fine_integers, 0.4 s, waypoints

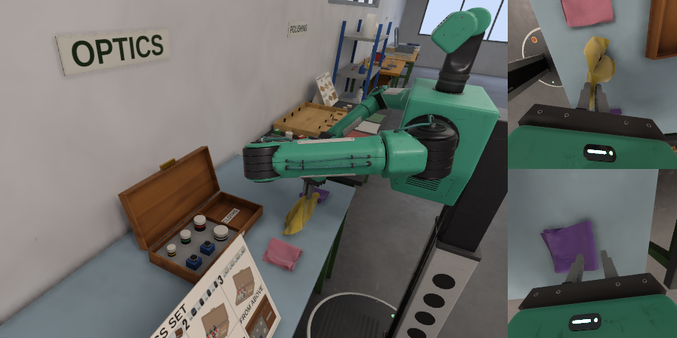R 434 -302 67, 1 4 -100, 0 -100 -4, 34. L 397 35 173, 0 0 -100, 94 -35 0, 10. Base. Camera 155 1039 829, 38 -79 -48, -88 -46 6
43412,-30242,6702,-31036,-41,-166,3357,39674,3540,17263,25797,17889,-85,960,0,0,0

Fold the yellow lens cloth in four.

43414,-30241,6700,-31157,-171,-198,3357,36677,5251,16732,23501,20911,-8,561,31,80,-5
